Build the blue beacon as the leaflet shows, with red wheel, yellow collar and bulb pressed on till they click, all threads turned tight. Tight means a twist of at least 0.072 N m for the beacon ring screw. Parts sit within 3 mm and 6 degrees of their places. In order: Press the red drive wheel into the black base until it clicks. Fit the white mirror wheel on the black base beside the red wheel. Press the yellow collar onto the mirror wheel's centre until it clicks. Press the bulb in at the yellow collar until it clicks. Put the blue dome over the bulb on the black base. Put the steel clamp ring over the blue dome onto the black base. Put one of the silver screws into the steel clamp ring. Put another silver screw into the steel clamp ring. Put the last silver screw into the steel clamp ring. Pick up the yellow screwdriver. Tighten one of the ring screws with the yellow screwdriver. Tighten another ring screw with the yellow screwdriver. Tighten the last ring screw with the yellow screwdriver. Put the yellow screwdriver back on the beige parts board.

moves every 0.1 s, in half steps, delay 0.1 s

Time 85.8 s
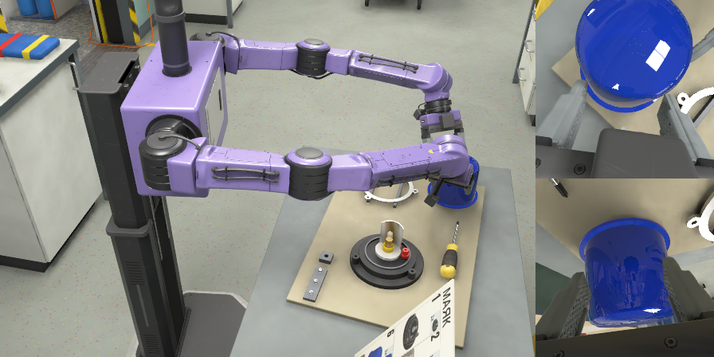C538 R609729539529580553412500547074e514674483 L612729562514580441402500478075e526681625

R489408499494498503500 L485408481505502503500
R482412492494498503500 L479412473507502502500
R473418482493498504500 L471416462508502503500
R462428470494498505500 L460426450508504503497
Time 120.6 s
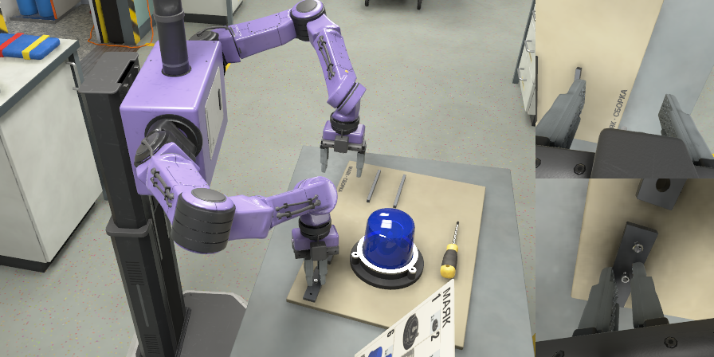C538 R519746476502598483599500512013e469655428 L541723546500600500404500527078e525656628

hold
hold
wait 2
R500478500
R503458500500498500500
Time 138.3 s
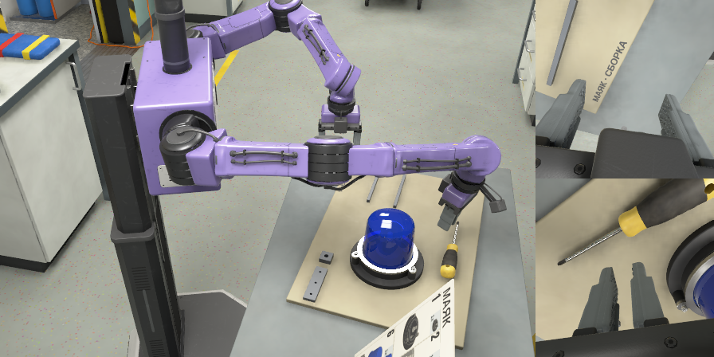C538 R598733506487599511432500427018e524666481 L541723567500600500400500509078e510656644

hold
hold
hold
hold
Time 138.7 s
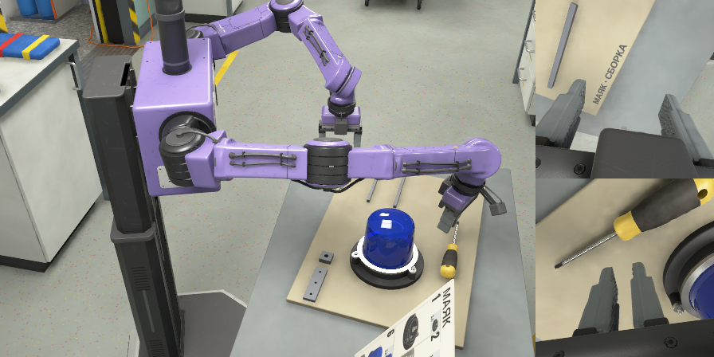C538 R598733505487598512432500427018e524666480 L541723566500600500400500510078e511656643

hold
R503480497500502500500
R506464495499506499528
R506464492497518497500
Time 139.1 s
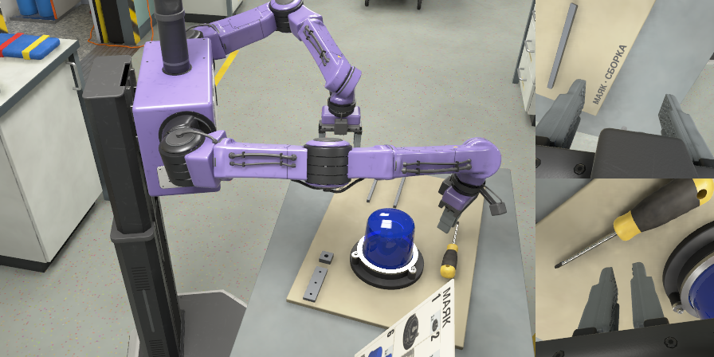C538 R598733504487598512432500427018e524666480 L541723566500600500400500510078e511656643

R505480488497532497500
R505498485495548497500
R505506482493558495500
R505510482493566495500
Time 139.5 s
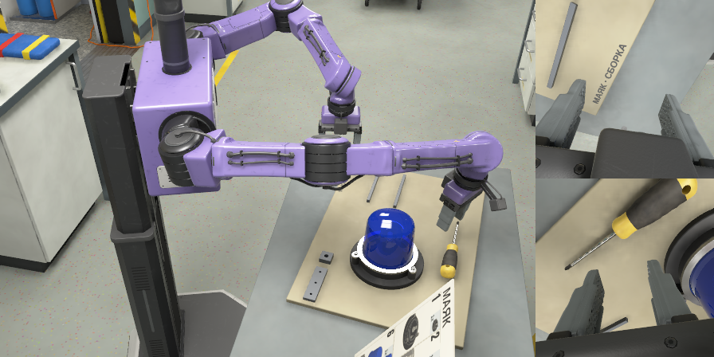C538 R599729503491599512419500441046e523663476 L541723566500600500400500510078e511656643

R505510482490568495500
R505512479492570497500
R505512479490570498500
R504512478490570498500
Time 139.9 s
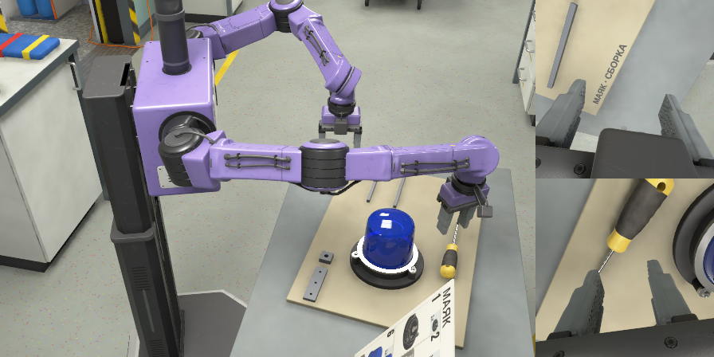C538 R600730500497600509405500470046e521662473 L541723566500600500400500510078e511656643

R504512478490570498500
R503510479489568499500
R501510480490564501500
R501510483493556501500
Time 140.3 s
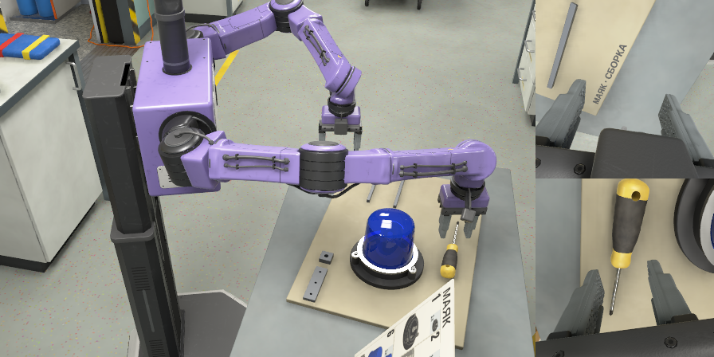C538 R600732496500600505400500508046e521662471 L541723566500600500400500510078e511656643

R501510486493546501500
R502518490496532501500
R500522494
R500520497
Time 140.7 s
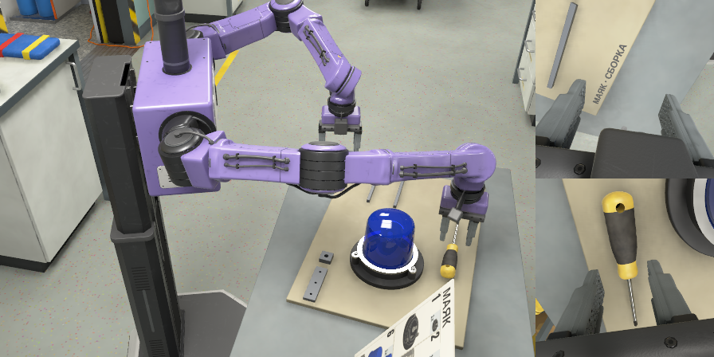C538 R601734494500600500406500535046e521663472 L541723566500600500400500510078e511656643

hold
hold
hold
hold
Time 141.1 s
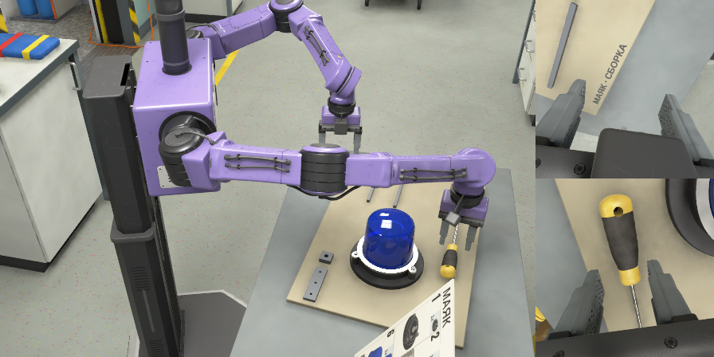C538 R601737493500600500407500538046e521664472 L541723566500600500400500510078e511656643

R498516504
R497534505
R495550507
R497556505
R499548501
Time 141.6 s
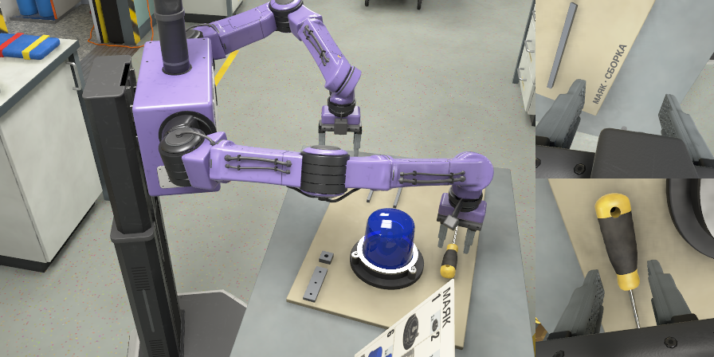C538 R600741494500600500407500538046e522666472 L541723566500600500400500510078e511656643

R500536500
R500520500
hold
hold
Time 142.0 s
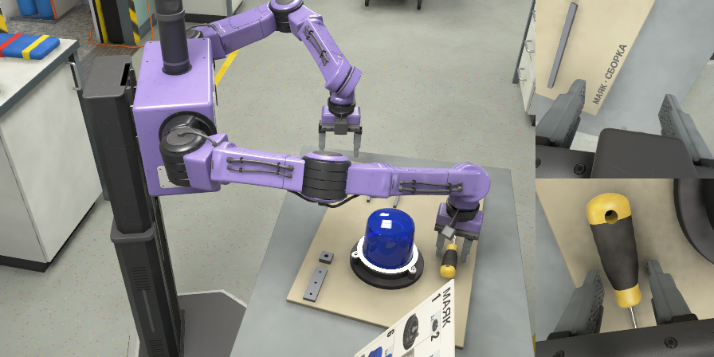C538 R600747494500600500407500538046e522670473 L541723566500600500400500510078e511656643

hold
R500502500500500500460
R500500500500500500460
R500500500500500500460
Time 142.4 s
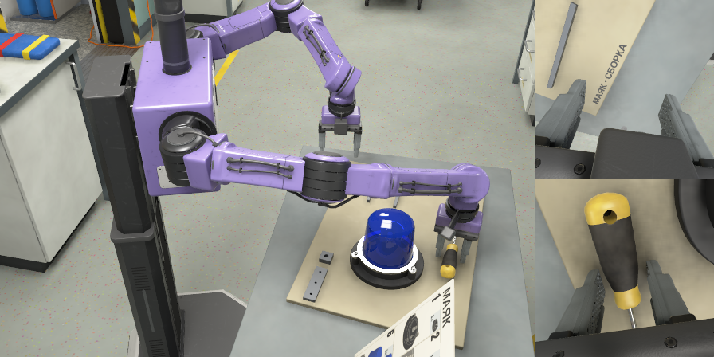C538 R600748494500600500407500538031e522670473 L541723566500600500400500510078e511656643

R500500500500500500490
R500500500500500500490
R500500500500500500490
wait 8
R500480500 L505490493494496500474
R500456500 L512480486487490501500
R500418500 L523462474477484502500
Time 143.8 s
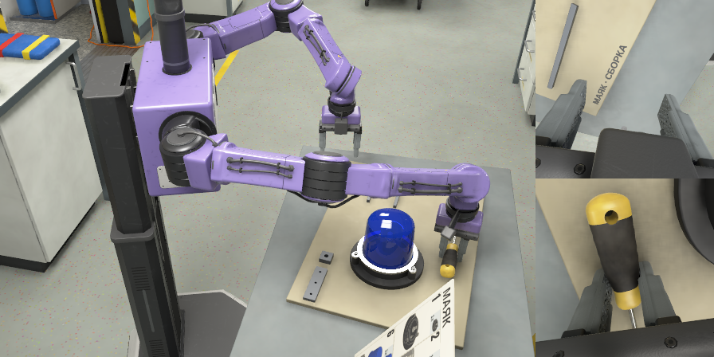C538 R600747494500600500407500538030e522670473 L541722565500600499400500509060e511656643

R500388500 L529450466469478501500
R499364501 L536440459465474499500
R497354500 L538434455460472498500e495508518
R497350500 L542432454459472496500
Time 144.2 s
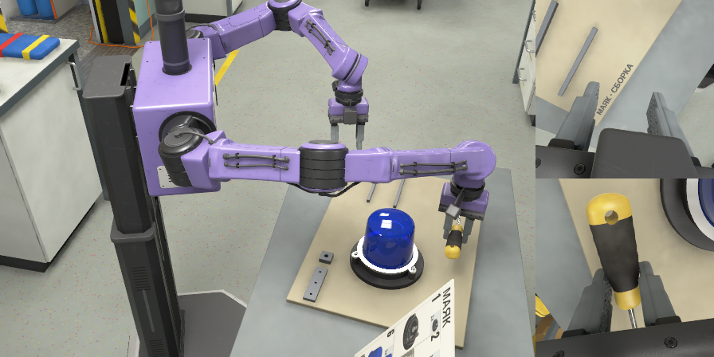C538 R600726494500600500407500538030e520659472 L547713559501598480400500495052e510655645

R499350499 L542430454459472496500
R499350501499494501500 L545428454459470494500
R496354504499486501500 L545428454458470492500
R493384507496474501500 L545428454459470491500e497506511
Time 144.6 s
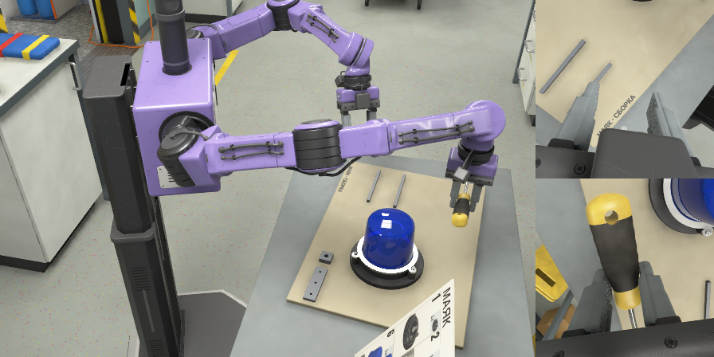C538 R600706494500600500407500536030e519651473 L553703552507592462402500481052e509656647

R490420509491462502500 L545428457460472488500e497506511
R487456512489450502500 L543432461462474488500e498504507
R485480513489440502500 L539440465468476488500e497502508
R482494516486430502500 L530454473475480490500
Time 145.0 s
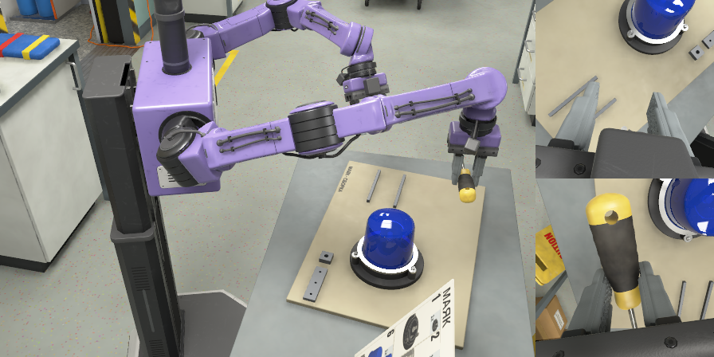C538 R599693496500600495401500516030e518645478 L560692546520582446406500466052e509657648

R481496517484420501500 L520468480482486492500
R479498522483410496500 L509482489
R479498522482404495500
R479498524484402491500 L501496499
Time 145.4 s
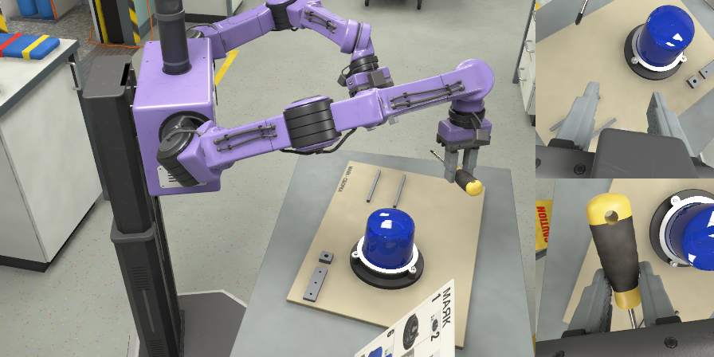C538 R596692498504599487404500472030e516641476 L563687543527575440409500459052e509656649

R480498526484402488500
R482498527485400486500
R481498530487400485500
R481496530488400484500
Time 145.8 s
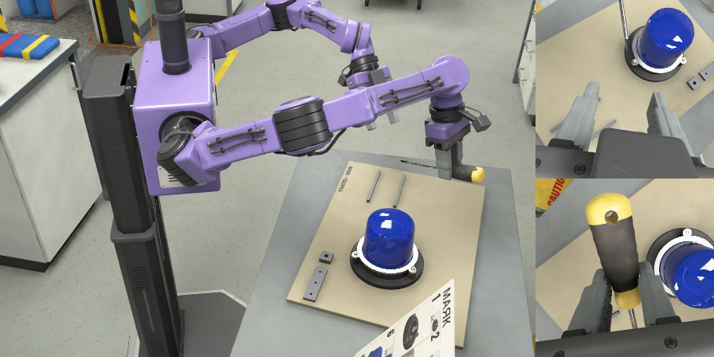C538 R592692503520597485439500421030e510637467 L564687542528575440409500459052e509656649

R481496533492400483500
R481496533494400481500
R481498536498400480500
R480498537501400480500
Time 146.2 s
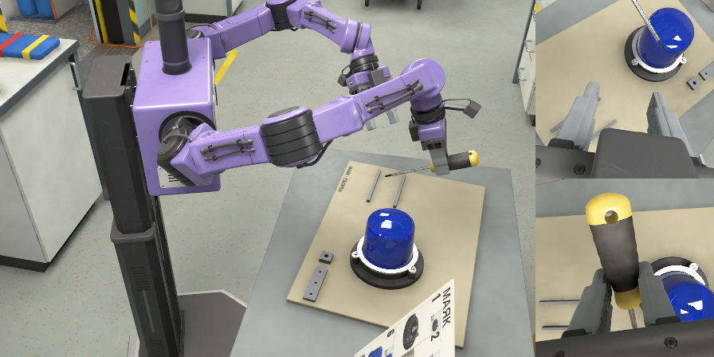C538 R590692508536593496490500401030e504638458 L563687542527575440409500459052e509656649

R477496540504400480500
R475498538505400482500
R474496540508400482500
R471496539511400482500
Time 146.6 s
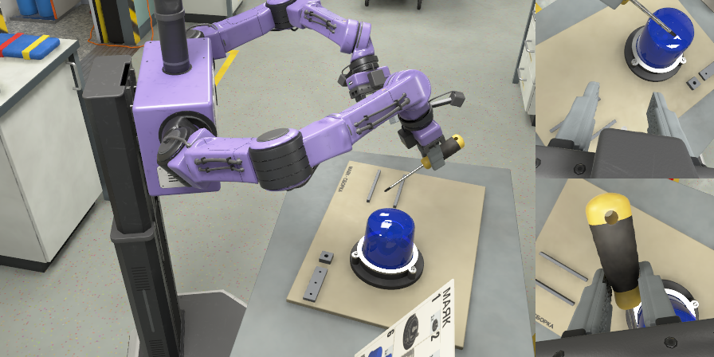C538 R586692514541590517537500407030e501642451 L563687542527575440409500459052e509656649

R470496538514400482500
R468496539516400485500
R467496538518400487500
R464496538519400491500
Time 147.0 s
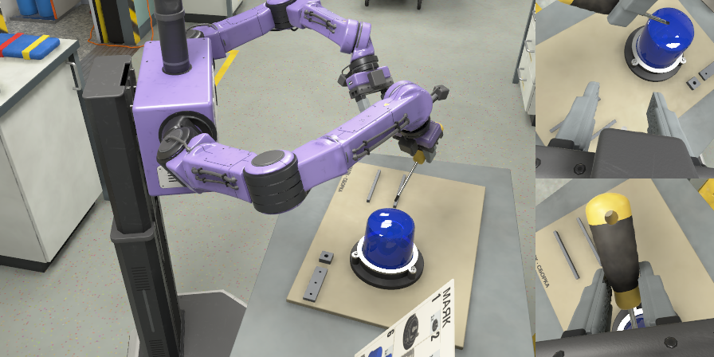C538 R581691520532584544581501441030e498649444 L563687542528575440409500459052e509656649

R463496536520400493500
R463496533520404495500
R463496531519410497500
R466496525517420498500
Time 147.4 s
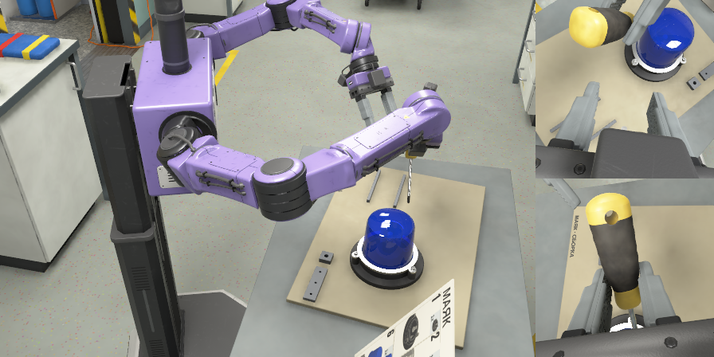C538 R576691526505578562600501490030e501654445 L563687542528575440409500459052e509656649

R469498522516430499500
R472514517513440502500
R477534513511448503500
R484564509507462502500
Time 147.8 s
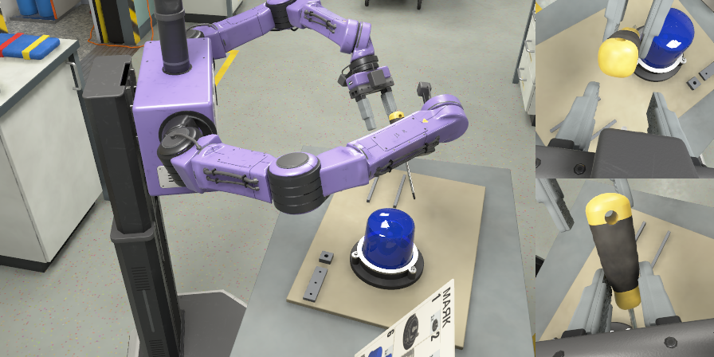C538 R571692529480573566596500529030e508655451 L563687542528575440409500459052e509656649

R491584505504478502500
R496580501
R497562500
R497536500
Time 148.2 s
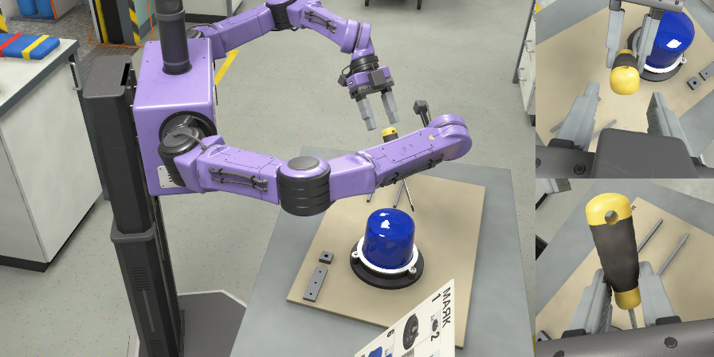C538 R569704530471571565591500541030e511660455 L564687542528575440409500459052e509656649

hold
hold
hold
hold
L503512492
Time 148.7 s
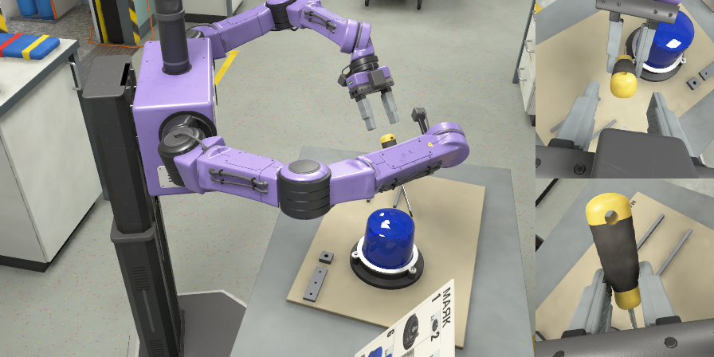C538 R569707530471571564591500541030e512662454 L563687542528575440409500459052e509656649

L507526483
L511538474
R501498499500498500500 L516544467
L517544466
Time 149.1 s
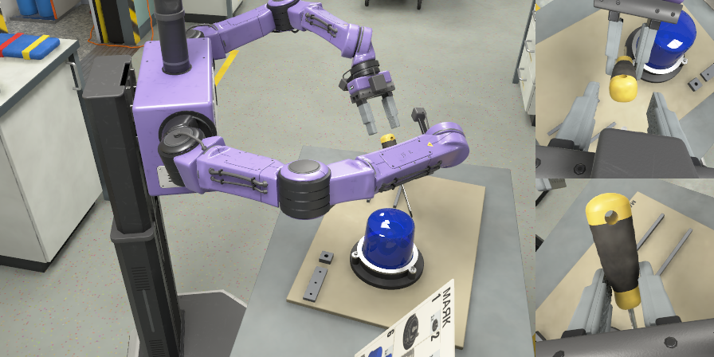C538 R569707530471571564591500541030e512662454 L565691540527575440409500459052e510658646

R500500500 L515542465
L511536474e514522471
R499500501 L510524481500500500500
L503514489
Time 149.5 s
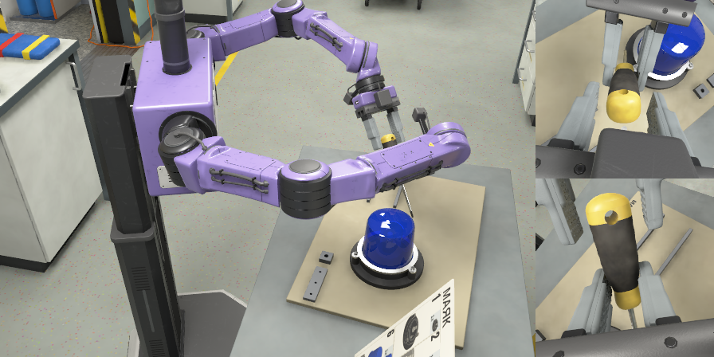C538 R569707530470571564591500542030e512662455 L567697535527575440409500459052e512660642

hold
hold
hold
L500498500500500500460
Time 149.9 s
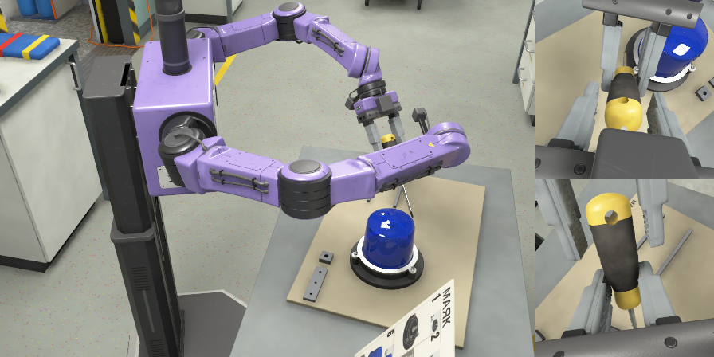C538 R569707530470571564591500542030e512662455 L568699534527575440409500459052e513662641

L500498500500500500460
L500498500499500501467
hold
hold
hold
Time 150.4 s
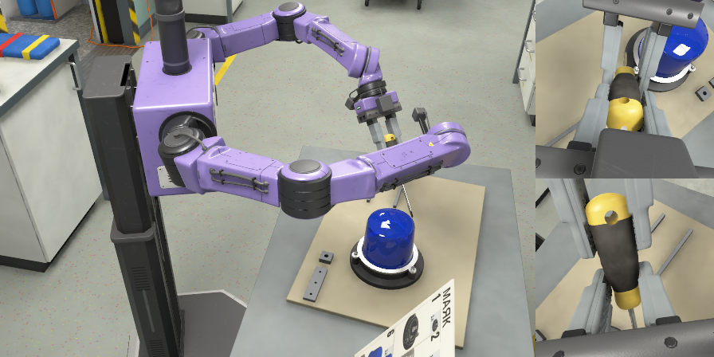C538 R569707530470571564591501542030e512662455 L568699534527575440409500459033e513662641

L499500499500500500500
R500500500501500499520
hold
hold
hold
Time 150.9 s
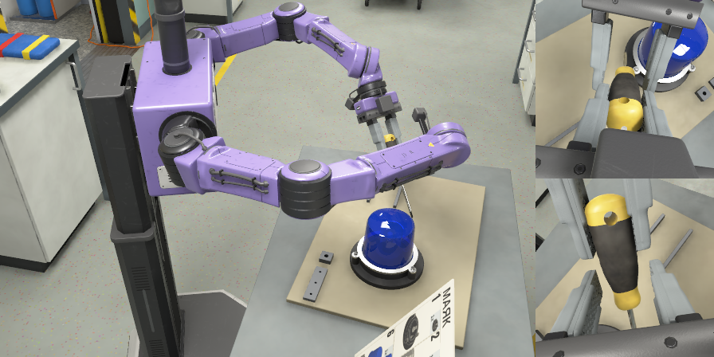C538 R569707530470570564591500542050e512662455 L568699533527575440409500459033e513662640

R500498500
R505486488
R511470474
R519452459
R523444450
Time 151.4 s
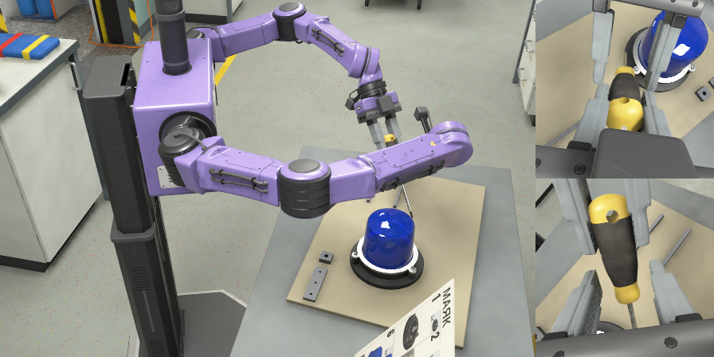C538 R571703526470570565591500542050e511661455 L568699533527575440409500459033e513662640

R521450454
R515462465
R508476479
hold
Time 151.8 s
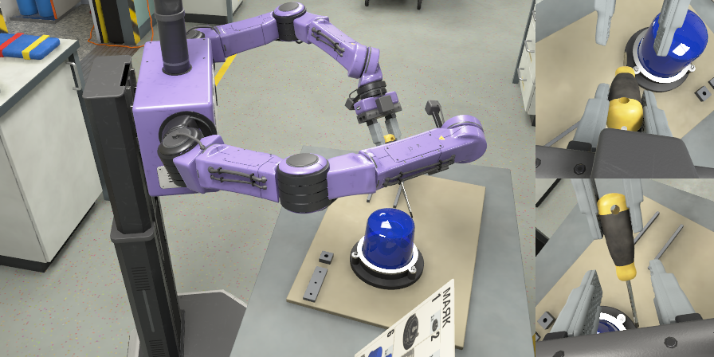C538 R573697521471570565591500542050e511658455 L568699533527575440409500459033e513662640

hold
hold
hold
L494482514
L491464529
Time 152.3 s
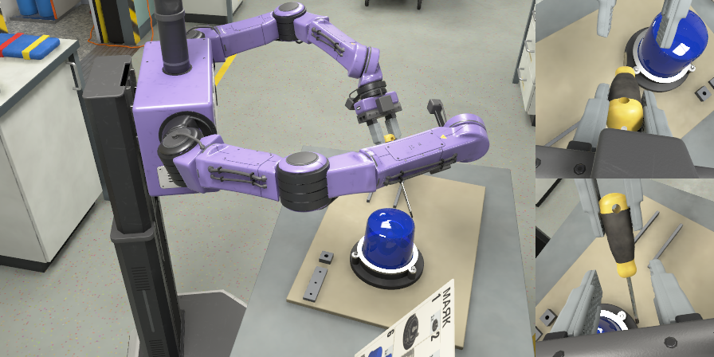C538 R574696520470570565591500542050e511658455 L568699533527575440409500459033e513662640

L490434552
L492416569e476472548
L494404575e473474551
L497408572e473474545
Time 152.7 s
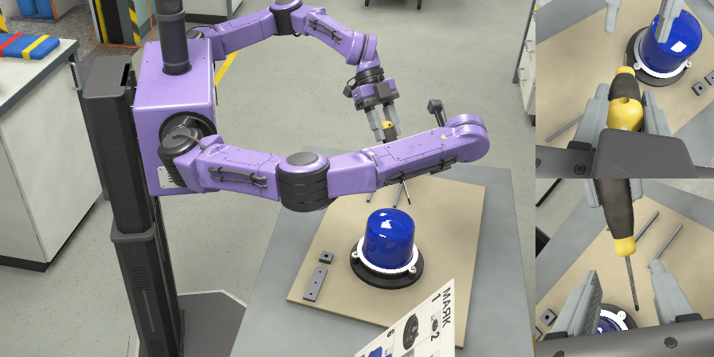C538 R574696520470570565591500542050e511658455 L566691540527575440409500459033e510658646

L500426557
L501448540
L500470521
R500500500
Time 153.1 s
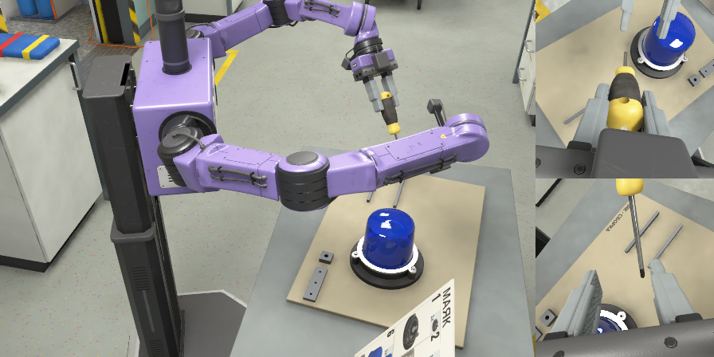C538 R574696520470570565591500542050e511658455 L566678550527575440409500459033e506654652

hold
hold
hold
B500500498
B500500491
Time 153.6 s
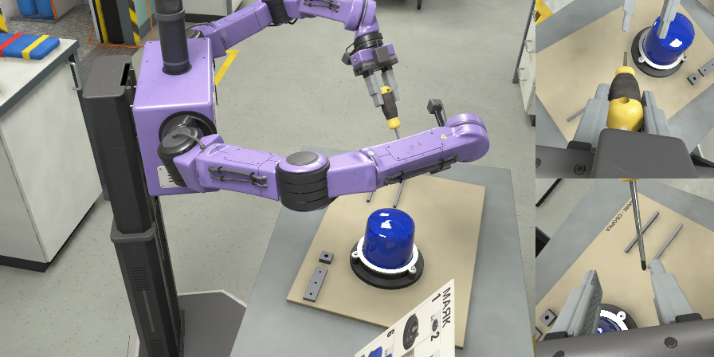C538 R574696520470570565591500542050e511658455 L566677551527575440409500459033e506654652

B500500480
B500500469
R499500496500502500500 B500500460
B500500452
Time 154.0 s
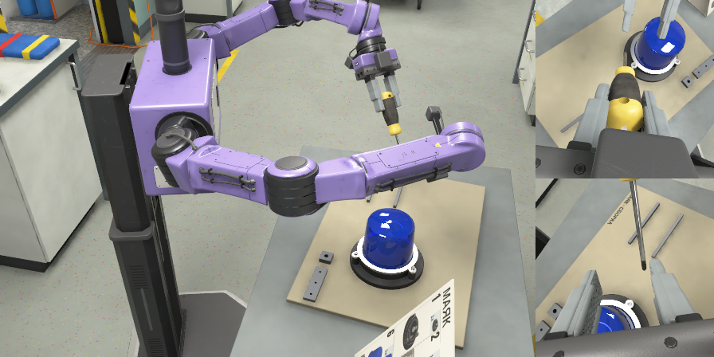C538 R571696511475571566593500536050e506658451 L566677542523575438406500465033e511654649

R497500497 L497498497 B500500443
R497498497 B500500436
L497498497500502500500 B500500430
B500500425
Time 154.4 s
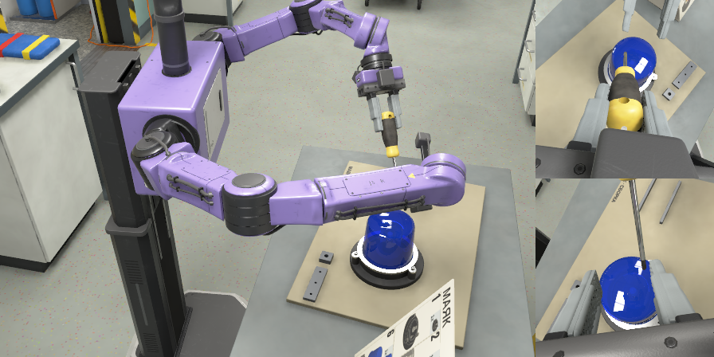C538 R559696484489571570599500516050e481658437 L560677516510575435401500484033e528654629

B500500421
B500500419
B500500418
B500500418
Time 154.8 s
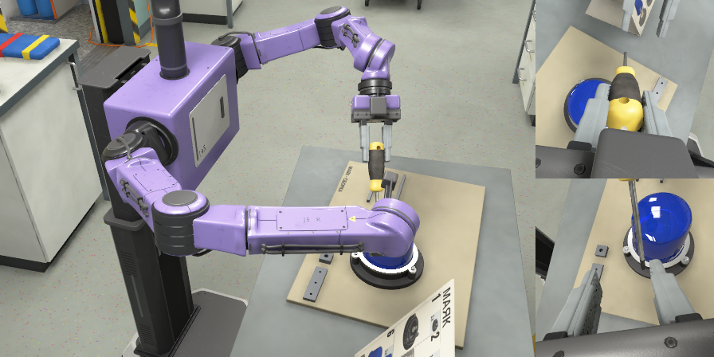C538 R541696458503571571600500495050e460658430 L549677490496575434400500506033e540654611

B500500419
B500500422
B500500426
B500500431
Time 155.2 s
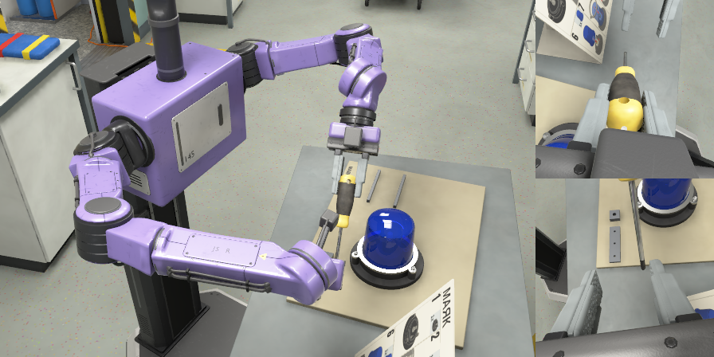C538 R515696435520570568596500472050e429658427 L530677464481575437404500529033e549654584

B500500438
B500500445
R501500501 B500500454
L503500503 B500500463
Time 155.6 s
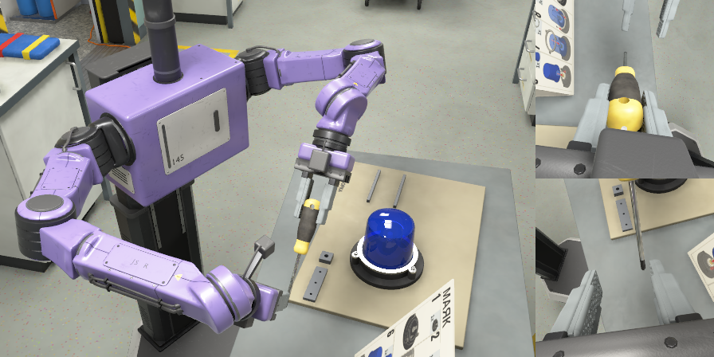C538 R490696422533570563589500454050e400658431 L510677447469575442412500547033e552654557

R503500503 B500500473
B500500483
R505500503 L505498503499498501500
L503498503
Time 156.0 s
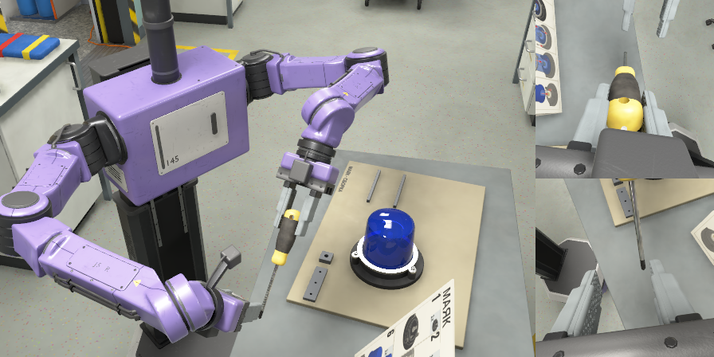C538 R482696419536570561586500449050e394658433 L504677443466575444414500552033e552654551

hold
hold
hold
hold
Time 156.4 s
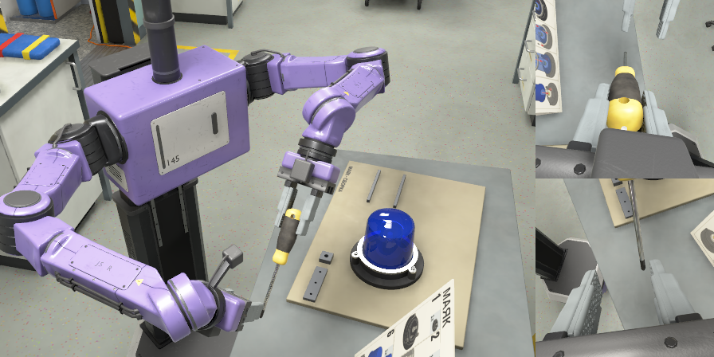C538 R483696419536571561586500449050e394658433 L504677443466575443414500551033e553654551

L503476503500498500500
L508456509501494499500
L526448523506482497500
L542458538512470495500
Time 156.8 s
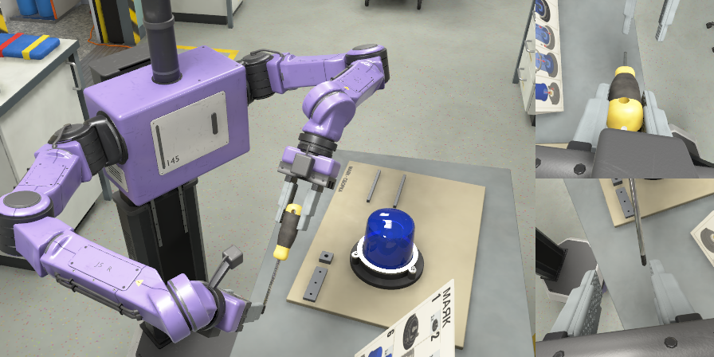C538 R483696419536571561586500449050e394658433 L506672444468576443412500548033e552650552

L562474557517456492500e504454553
L577488571523444493500e504454561
L593498586526434493500e503454567
L604502595530426495500e499452571
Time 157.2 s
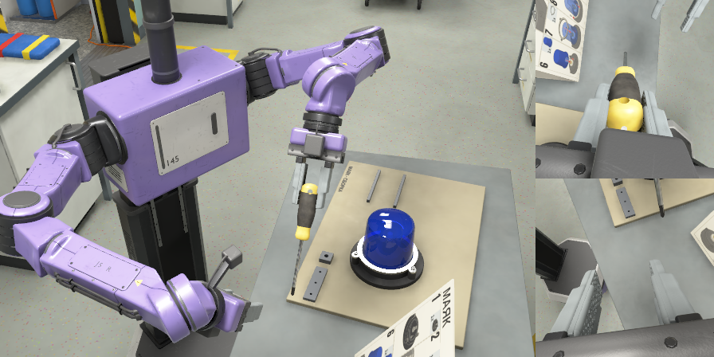C538 R483696419536571561586500449050e394658433 L515669452484581444404499527033e552645558

L608504602533422498500e496454571
L609504607534418502500e492458566
L606504609534418505500e491462562
L606502609533416510500e490468558
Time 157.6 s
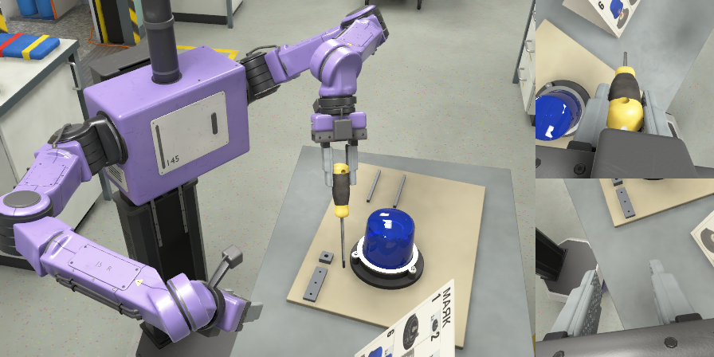C538 R483696419536571561586500449050e394658433 L531670468506590457401499485033e552638569

L604502611533418513500e491474553
L603502612530418516500e492480551
L600502609529418517500e493484549
L595502606526420520500e493488546
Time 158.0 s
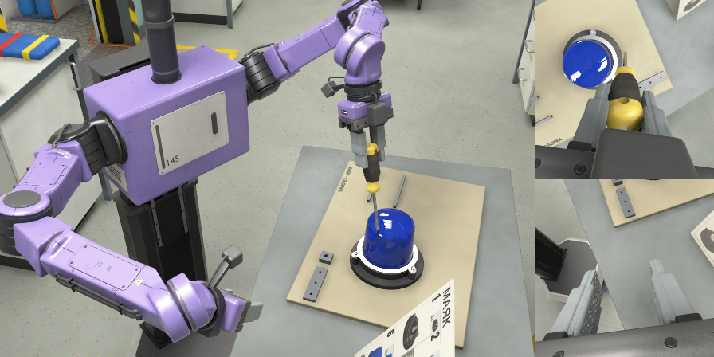C538 R483696419536571561586500449050e394658433 L548670486514597478418499443033e551633579

L587500597523426522500e494492541
L576502588517434522500e497498535
L568510576515442519500e500504533
L559524566510450518500e505512530
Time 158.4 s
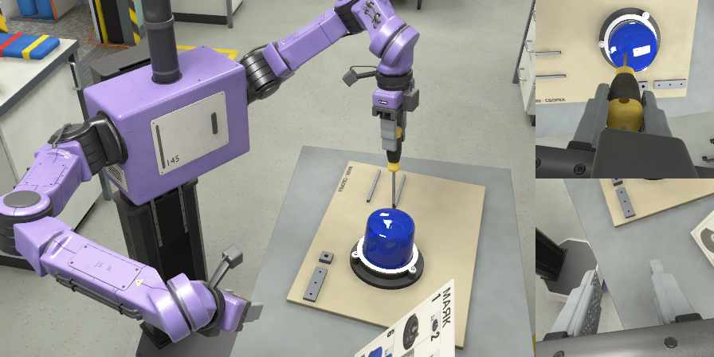C538 R483696419536571561586500449050e394658433 L563671502507600495450499413033e550632587

L545558551508460515500e514526528
L532592536505472512500e521540527
L519612521504482507500e524546521
L509610510e522544515
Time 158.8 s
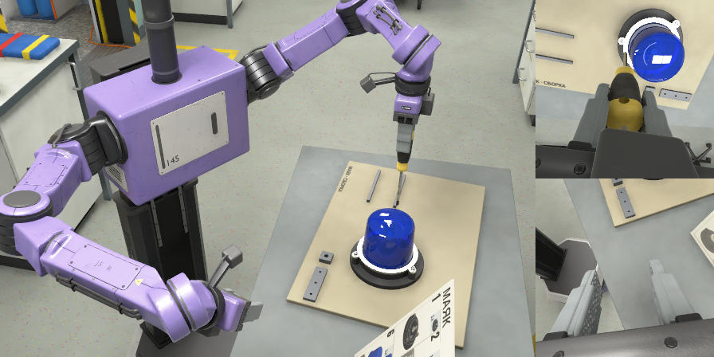C538 R483696419536571561586500449050e394658433 L569682509500600499468499405033e553637591

L503586503e516534509
L499560501500500500500
L497532500
hold
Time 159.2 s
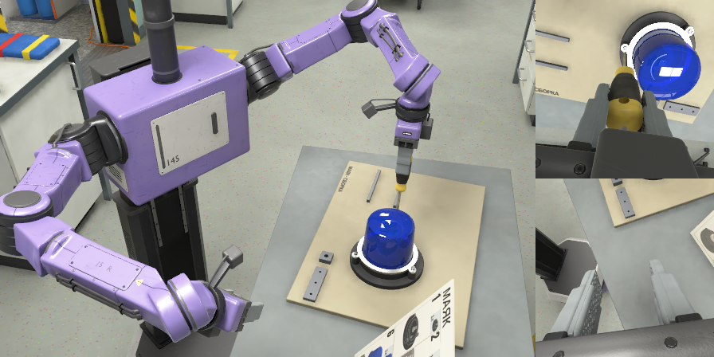C538 R483696419536571561586500449050e394658433 L569694509499600500469500405033e555641592

hold
hold
hold
L501506501
L501514501
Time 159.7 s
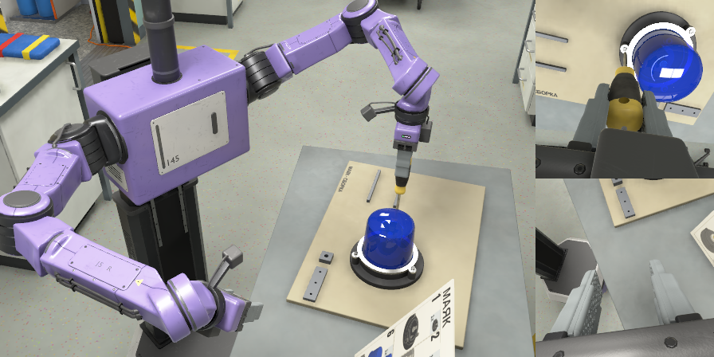C538 R483696419536571561586500449050e394658433 L569695509500600500469499405033e555642593

L501518501
L501516501
L501514501
L500516500500508500500
